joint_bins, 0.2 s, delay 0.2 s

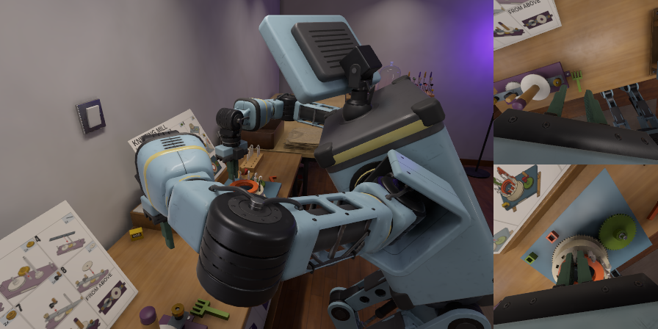R joints 125 31 -88 98 -86 93 97, 516 -124 150, 0 0 -100, -49 -87 0, 8. L joints 150 57 -110 107 -73 91 17, 484 310 211, -1 -1 -100, -49 -87 1, 34. Torso joints 362. Base. Camera 168 761 620, 29 -86 -41, -95 -30 -4

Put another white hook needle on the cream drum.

128 127 128 127 128 128 128 13 128 128 128 128 128 128 128 78 128 128 128 128
